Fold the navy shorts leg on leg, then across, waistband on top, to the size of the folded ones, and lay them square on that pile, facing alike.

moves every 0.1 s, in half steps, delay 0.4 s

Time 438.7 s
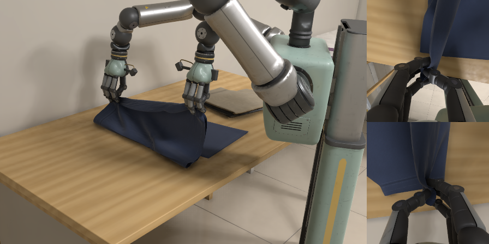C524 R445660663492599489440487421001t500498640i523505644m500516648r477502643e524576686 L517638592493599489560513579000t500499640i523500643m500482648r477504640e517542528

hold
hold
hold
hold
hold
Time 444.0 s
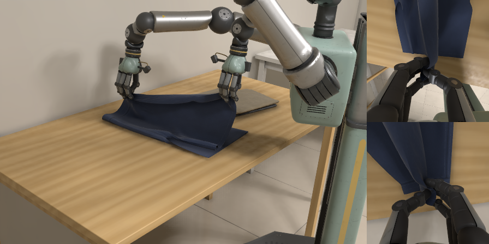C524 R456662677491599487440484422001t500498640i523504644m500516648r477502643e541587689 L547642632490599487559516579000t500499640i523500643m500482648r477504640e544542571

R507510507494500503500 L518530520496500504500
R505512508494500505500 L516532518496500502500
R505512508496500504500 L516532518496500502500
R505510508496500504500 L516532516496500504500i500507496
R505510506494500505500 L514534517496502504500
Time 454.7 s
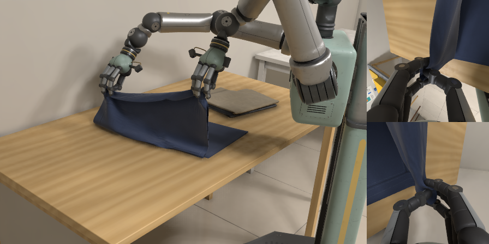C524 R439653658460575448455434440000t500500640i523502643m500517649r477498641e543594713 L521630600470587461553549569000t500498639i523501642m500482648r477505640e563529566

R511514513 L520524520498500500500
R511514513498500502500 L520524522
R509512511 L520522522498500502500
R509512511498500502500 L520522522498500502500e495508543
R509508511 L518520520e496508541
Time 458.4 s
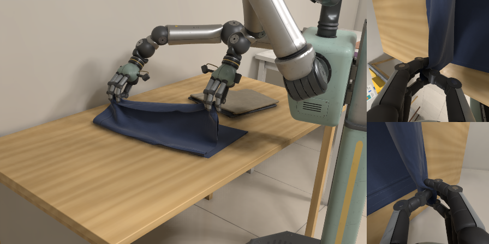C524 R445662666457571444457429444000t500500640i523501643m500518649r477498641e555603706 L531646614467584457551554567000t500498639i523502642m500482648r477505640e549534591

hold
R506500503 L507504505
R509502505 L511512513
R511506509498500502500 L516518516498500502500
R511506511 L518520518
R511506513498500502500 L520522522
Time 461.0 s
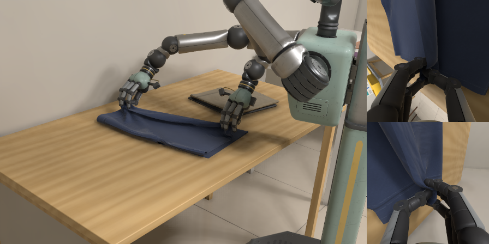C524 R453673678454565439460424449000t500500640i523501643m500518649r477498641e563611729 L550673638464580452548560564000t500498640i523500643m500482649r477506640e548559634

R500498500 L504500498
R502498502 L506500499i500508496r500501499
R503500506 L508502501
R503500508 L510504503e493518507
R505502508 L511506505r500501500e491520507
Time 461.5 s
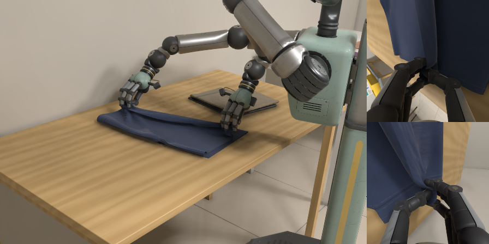C524 R454673678454564439461423449000t500500640i523501643m500518649r477498641e564611729 L550673638464580453548560564000t500498640i523500643m500482649r477506640e547559635

R505502508 L511504505500502498500m500527489
R503502508 L513504505
R503500508 L512504503e490518505
R503500508 L512504503
R503500506 L510504503
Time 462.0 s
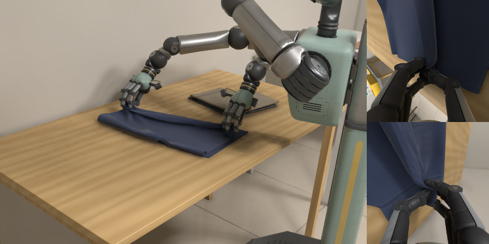C524 R455674679454564439461423449000t500500640i523501643m500518649r477498641e565612731 L552675640464580452548560564000t500497640i523500644m500482649r477506640e547562636

R500500504
L506500497
hold
R498496500
hold
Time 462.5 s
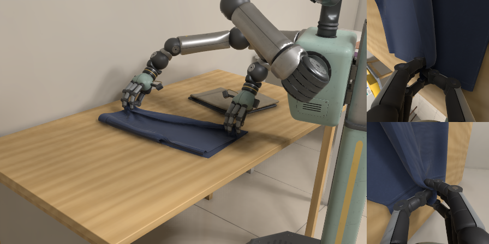C524 R456675681454564439461423449000t500500640i523501643m500518649r477498641e566612733 L554676641464580453549560564000t500497640i523499644m500482649r477507640e546565638

R498496502t500515491i500493497m500476491r500498499 Lt500485490i500507496m500526490r500499500
Rt500506497i500499500m500482494r500503502 L504498498502500498500t500495497i500501499m500520493r500493503
R498496504t500492503i500507502m500491496r500511504 L506496499t500508503i500494502m500512497r500487506
R500496504t500486505i500511503m500495497r500515505 Lt500517505i500489502m500506497r500482506
Rt500486505m500493497 Lt500515505i500493502m500509497r500488504
R502496500t500485504i500511502m500498498r500514503 L502498500t500517504i500491501m500504497r500490502
R502496500i500504501m500499499r500506501 L502498500502502500500t500510503i500497501m500504499r500496501
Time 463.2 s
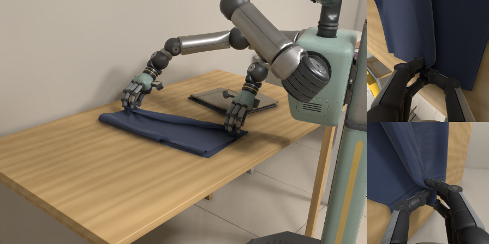C524 R456675681454564439461423449000t500500640i523502644m500517649r477498642e566613733 L554677642464581453549559564000t500498640i523499644m500482649r477505640e546565638

R504496500t500492500i500505500m500505500r500505500 L502496500t500506501i500496500m500497500r500495501
R504496500t500499500i500501500m500503501r500500499 L502496500502500498500t500501500i500499500r500497500
Rt500498499i500504500m500506501r500503500 L502498500t500503499i500495500m500493501r500494500
R504498500t500500499i500503500r500502500 L504498500t500500499i500498500m500496500r500498500
R504498500t500496499i500506500m500506500r500506500 L504498500t500504499i500495500m500495500r500495500e508492501
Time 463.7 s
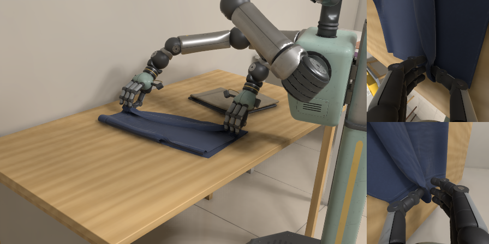C524 R456675682453564439461423449012t500482646i523515647m500512646r477516647e566612734 L555676642464581454550558564009t500517646i523487647m500490646r477488647e546565638

R504496500t500499500i500502500m500502500r500502500 L502498502t500501500i500499500m500498500r500499500e510488501
R504496500t500496500i500504500m500505500r500505500 L504498500502500500500t500504500i500496500m500495500r500495500
R504496504t500498500i500502500m500502500r500502500 L504496502504500498500t500502500i500498500m500498500r500498500
R509494511502500498500t500494500i500505500m500505500r500505500 L507492509506500495500t500505500i500495500m500495500r500495500e503486490
R516490516t500498500i500502500m500502500r500502500 L512488515508500495500t500502500i500498500m500498500r500499500e507480489
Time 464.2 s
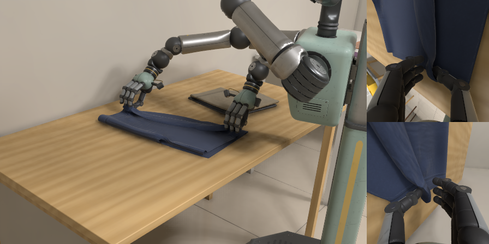C524 R457675683453564439461423449022t500479645i523520647m500519647r477519646e567612734 L555676643465582454550558564018t500519645i523483647m500483647r477483647e547564638

R518488518504500498500t500495500i500505500m500505500r500505500 L514486515508500495500t500505500i500495500m500495500r500496500e498484486
R518490516504500498500t500498500i500502500m500502500r500502500 L514488515507500493500t500502500i500498500m500498500r500498500e492488485
R516492516504500498500t500495500i500505500m500505500r500505500 L511488513509500493500t500505500i500495500m500495500r500495500
R516492516504500496500t500498500i500502500m500502500r500502500 L510488515510500495500t500502500i500499500m500499500r500498500
R516490516504500496500t500495500i500504500m500504500r500504500 L512488515508500495500t500505500i500496500m500496500r500495500
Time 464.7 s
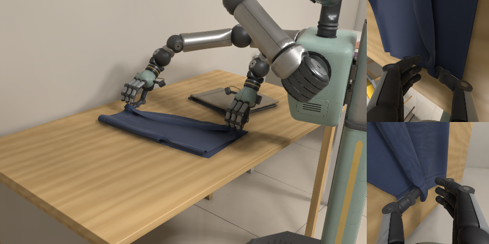C524 R459673686454565440460424448031t500475645i523524647m500524647r477524647e568611737 L557674645468585458552553567027t500523645i523478647m500478647r477479647e548561636

R516490516504500498500t500498500i500502500m500502500r500502500 L514488515507500493500t500502500i500499500m500499500r500498500
R516490516506500497500t500496500i500504500m500504500r500504500 L512486515507498493500t500505500i500495500m500495500r500495500
R514490515506500495500t500498500i500502500m500502500r500502500 L509486511508498495500t500502500i500498500m500498500r500499500
R511488511508500495500t500496500i500504500m500504500r500504500 L507488507508500495500t500504500i500495500m500495500r500496500
R511484511511500493500t500498500i500502500m500502500r500502500 L505486506508500495500t500501500i500499500m500499500r500499500
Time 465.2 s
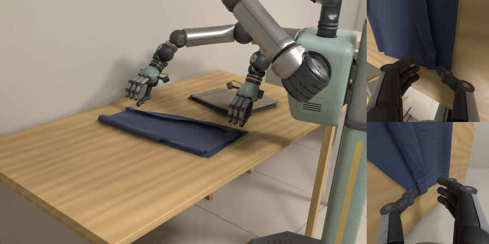C524 R463671691456569442458427446040t500470645i523528647m500528647r477528647e571608741 L560671650473589465555545571036t500528645i523474647m500474647r477474647e546558632

R513480511515500488500t500496500i500504500m500504500r500504500 L502480504508500495500t500505500i500496500m500496500r500496500
R513476511517500486500t500498500i500502500m500502500r500502500 L500474504509500493500t500502500i500498500m500498500r500498500
R513472509519500486500t500495500i500504500m500504500r500504500 L500472504509500493500t500505500i500495500m500495500r500495500
R513468509519500486500t500497500i500502500m500502500r500502500 L498470502509500493500t500501500i500499500m500499500r500499500
R513464507519498486500t500495500i500505500m500505500r500505500 L496466502509500493500t500505500i500496500m500496500r500496500
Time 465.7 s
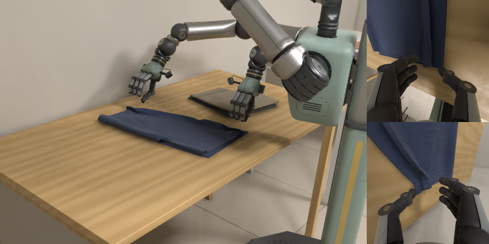C524 R466668696460575448454434440048t500467645i523532647m500532647r477532647e572603742 L562668653478593471557537574043t500531645i523470647m500470647r477470647e544556628

R511460507521500486500t500498500i500502500m500502500r500502500 L494462501511500493500t500502500i500498500m500498500r500498500
R511458505521500486500t500495500i500505500m500505500r500505500 L492460499511500491500t500505500i500495500m500495500r500495500
R512458501519500486500t500498500i500502500m500502500r500502500 L490460497509500493500t500502500i500498500m500498500r500498500
R510458499517500486500t500495500i500505500m500505500r500505500 L490460497507500493500t500505500i500496500m500496500r500496500
R510460499515500488500t500498500i500502500m500502500r500502500e480468424 L492462497507500493500t500502500i500498500m500498500r500498500
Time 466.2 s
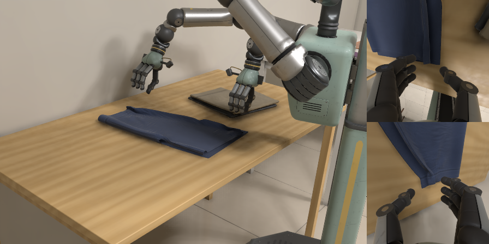C524 R470660699471588462447452430056t500462645i523536647m500537647r477537647e568591734 L562659655484597479559526577051t500535645i523466647m500466647r477466647e539552617

R508464499513500491500t500495500i500505500m500505500r500505500e484476429 L490466497508500495500t500505500i500495500m500495500r500495500
R506472499511500493500t500495500 L494476497t500507500i500493500m500493500r500493500
R506486497t500496500 L500490498502500500500
R504496500 L500496500
hold
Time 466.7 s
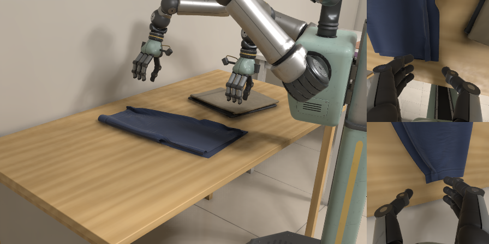C524 R472650700481595475442468425064t500459645i523541647m500541647r477541647e562580717 L559650655491599487560516578059t500539645i523462647m500462647r477462647e535548603

hold
hold
hold
R506500499
hold
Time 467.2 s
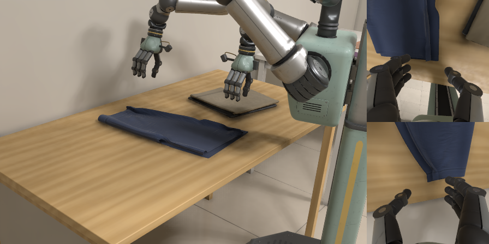C524 R472647700484597479441474423072t500455645i523544647m500544647r477544647e561578709 L558647655492599489561513579072t500545645i523456647m500456647r477456647e535547599

R506498499
hold
hold
R497506494502500502500 L504506498502500498500t500499500i500501500m500501500r500501500
R491512491507502505500 L503512494504500496500t500497500
R487516487511502505500 L501516492506500495500t500499500
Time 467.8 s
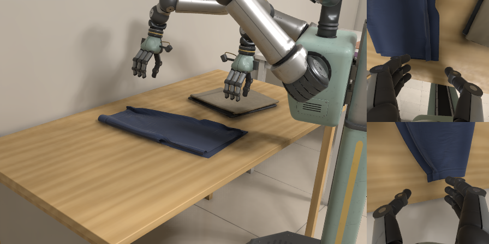C524 R472647700484597479441474423072t500455645i523544647m500544647r477544647e561577710 L558647655492599489560513579072t500546645i523456647m500456647r477456647e535547599

R484518486511502505500 L501518490506500495500t500497500m500501500r500501500
R482522484511502507500 L501522490506500495500t500491499i500505499m500505499r500505499
R482524486513502509500 L501524490506500495500t500497500i500502500m500503500r500503500e482516484
R482524486513502509500 L501526492508500495500m500501500r500501500
R484526486513502509500 L501528492508500495500t500494500i500504500m500504500r500504500
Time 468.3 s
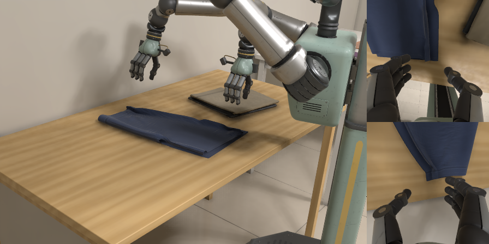C524 R469650698481597485441477423072t500454645i523544647m500544647r477544647e560579708 L558650654495600492561509579070t500545645i523456647m500456647r477456647e532549597

R484528486515502508500 L501530492508498495500t500499500i500503500m500503500r500503500
R485530488515502508500 L501530492508498495500t500496500i500502500m500502500r500502500
R487532487515502510500 L503532494509500493500t500501500i500501500m500501500r500501500
R491532491513504511500 L503532494509500493500t500499500i500504500m500504500r500503500
R493532491513504509500 L502532496508500495500t500496500i500503500m500502500
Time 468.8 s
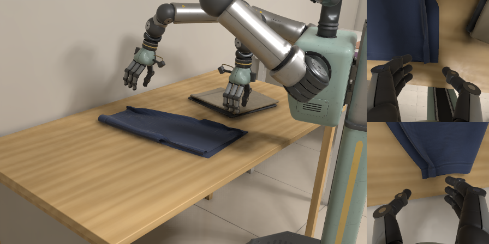C524 R464657695475597497441482421072t500454645i523544647m500544647r477544647e558582704 L558657651500600498561502579061t500539645i523460647m500460647r477460647e527554592

R493532493515502508500 L502534496508500495500t500499500i500501500m500501500r500501500
R495530492515502508500 L502532496508500495500t500498500i500503500m500503500r500503500
R498530496513502509500 L502530498508500495500t500496500
R500528498511502507500 L502528498506500495500t500499500i500501500m500501500r500501500
R502526498511502507500 L502526498506500495500t500498500i500503500m500503500r500503500e489522487
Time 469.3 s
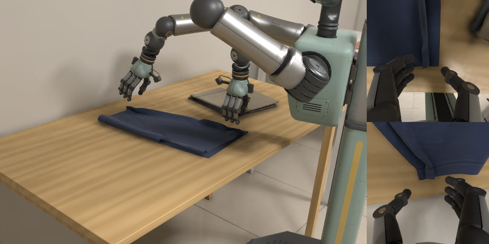C524 R459666692467594511440488421072t500454645i523544647m500544647r477544647e556587700 L558667650505600506561492579055t500537645i523464647m500464647r477464647e521563588

R502524498509502505500 L502522500506500495500t500496500
R504518500507500505500 L504518500504500498500t500499500i500502500m500501500r500501500
R504508500504500504500 L502510500t500497500m500501500r500501500
L502502502502500500500t500501500i500501500m500501500r500501500
hold
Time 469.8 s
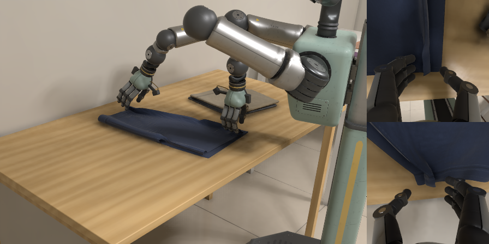C524 R458675691461589522440494421072t500454645i523544647m500544647r477544647e555591697 L558675649510599512560484579051t500534645i523466647m500466647r477466647e516570584

hold
Lr500501500
hold
R502498504 L502498502
L502498504
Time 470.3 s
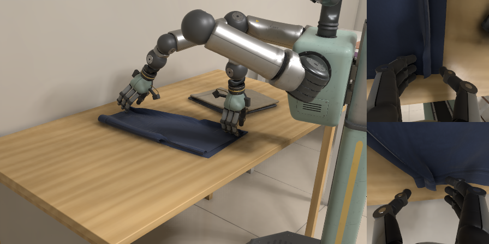C524 R458676691460588525440495421072t500454645i523544647m500544647r477544647e555592697 L558677649511598514560482578048t500533645i523468647m500468647r477468647e515573583

R502498504
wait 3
R506498503 L506500503
R511498509 L509500507
R511498511 L509500509
R511498509 L507500509
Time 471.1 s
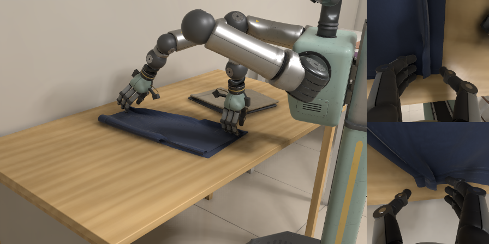C524 R458676692460588525440495421072t500454645i523544647m500544647r477544647e555592697 L558677649511598514560482578048t500534645i523468647m500468647r477468647e515573583

R511500509 L507502509
R509498511 L509502509500500502500
R509498509 L509500509
R511498511 L509498509
R511498511 L509498511
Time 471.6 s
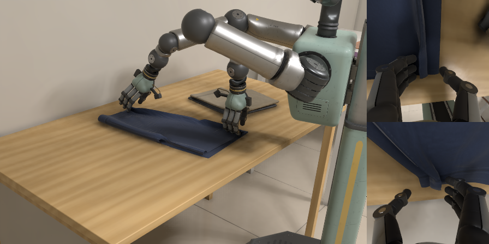C524 R460677694460588525440495420072t500454645i523544647m500544647r477544647e556591700 L559677651511598514560482578048t500534645i523468647m500468647r477468647e515573586

R511498511 L511498511
R511500509 L511498511
R509498511 L509498511
R509496511e500494502 L509496509
R511494509 L509494509
